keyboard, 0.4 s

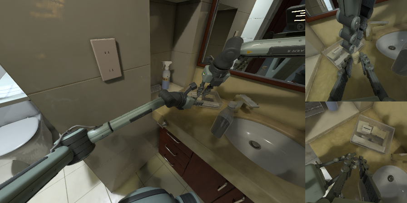R 257 276 454, 4 90 43, 99 0 -10, 15. L 249 330 453, 78 41 48, 52 0 -85, 24. Camera 1116, 0 59 81, 100 0 0

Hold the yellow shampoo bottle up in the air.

R> f1 z15 L> x9
